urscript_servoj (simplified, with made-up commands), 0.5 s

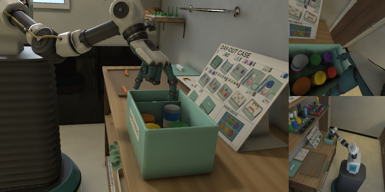R joints 53 51 59 17 -81 20, 492 -716 966, -6 -5 -100, 64 -77 0, 96, tips 15 -12 123, 24 105 124, 6 106 126, -10 40 66, -21 39 59. Torso joints 274. Base. Camera 294 -1349 1186, 25 91 -34, 97 -25 4
servoj([0.9296, 0.8935, 1.0233, 0.3028, -1.4195, 0.3490])
rq_move(0)
set_thumb([0.015, -0.012, 0.123])
set_index([0.024, 0.105, 0.124])
set_middle([0.006, 0.106, 0.126])
set_ring([-0.010, 0.040, 0.066])
set_little([-0.021, 0.039, 0.059])
set_torso([0.274])
set_base([0.000, 0.000, 0.0000])

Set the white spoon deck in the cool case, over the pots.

servoj([0.7241, 0.8986, 1.3904, 0.3808, -1.5810, 0.5680])
rq_move(67)
set_thumb([0.015, 0.005, 0.125])
set_index([0.023, 0.089, 0.125])
set_middle([0.006, 0.088, 0.126])
set_ring([-0.010, 0.041, 0.066])
set_little([-0.021, 0.039, 0.060])
set_base([0.000, 0.000, -0.0005])
